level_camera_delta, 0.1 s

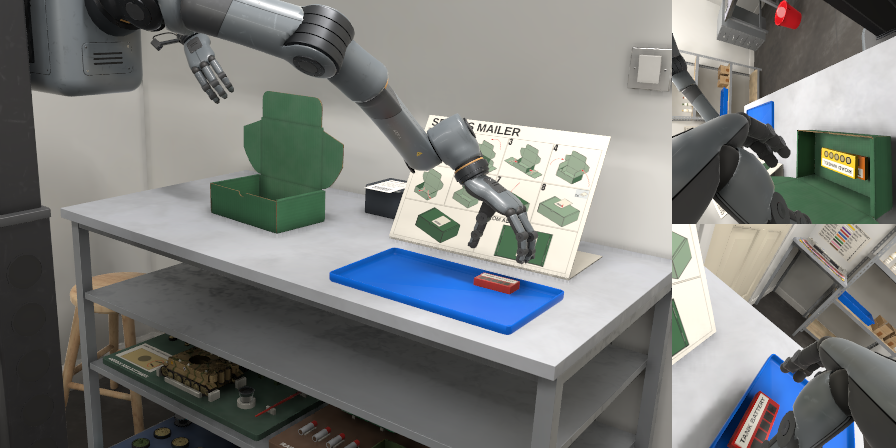R 314 426 1355, 0 100 0, 80 0 -61, 94, tips 17 -9 123, 29 101 125, 6 102 125, -18 102 121. L -282 209 1881, 52 82 24, -19 -16 97, 63, tips 17 -7 123, 27 -86 125, 6 -86 125, -16 -86 121. Base. Camera 1307, 1 28 96, 100 -2 0

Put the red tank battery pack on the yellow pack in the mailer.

R501501500500500500499t500500500i500500500m500500501r500500500 L501500500500500500499t500500500i500500500m500500500r500500500 B500500500
